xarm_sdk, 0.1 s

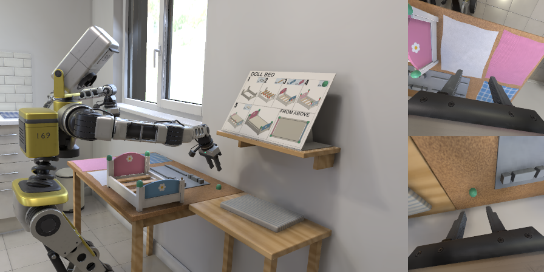R 682 -152 116, 48 3 -88, -6 100 0, 45. L 348 320 242, 9 0 -100, -1 100 0, 60. Base. Camera -316 -1362 547, 60 78 -18, 80 -60 6
right.set_servo_cartesian([682.2, -152.0, 116.1, -180.0, 28.5, -176.6])
right.set_gripper_position(350)
left.set_servo_cartesian([347.8, 320.1, 241.6, -179.9, 5.0, -179.3])
left.set_gripper_position(466)
base.move(0.0, 0.0, 0.0)

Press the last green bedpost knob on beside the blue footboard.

right.set_servo_cartesian([696.2, -154.6, 86.0, -180.0, 28.9, -176.6])
base.move(0.2, 0.0, 0.0)
